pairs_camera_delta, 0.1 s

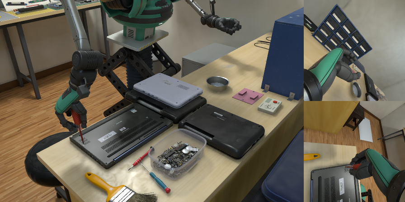R -223 75 830, 22 75 63, -96 27 2, 10, tips 16 33 125, 24 59 126, 6 57 125, -10 43 56, -22 42 51. L 373 -357 1317, -19 52 -83, -98 -5 20, 42, tips 15 -18 124, 23 -75 126, 6 -75 125, -10 -40 66, -21 -39 60. Base. Camera 584, -2 -86 -51

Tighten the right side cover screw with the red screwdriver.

R: position x=+1 y=+1 z=+1 rotation rx=-1.3 ry=-23.6 rz=-14.0 grip=-9 thumb thumb_x=+2 thumb_y=+16 thumb_z=-5 index index_x=-2 index_y=-10 index_z=-4 middle middle_x=+0 middle_y=-5 middle_z=-2 ring ring_x=+0 ring_y=+0 ring_z=+0 little little_x=+0 little_y=+0 little_z=+0 | L: position x=+0 y=+0 z=+0 grip=+1 thumb thumb_x=+0 thumb_y=+0 thumb_z=+0 index index_x=+0 index_y=+0 index_z=+0 middle middle_x=+0 middle_y=+0 middle_z=+0 ring ring_x=+0 ring_y=+0 ring_z=+0 little little_x=+0 little_y=+0 little_z=+0 | base forward=+0 left=+0 turn_left=+0.0
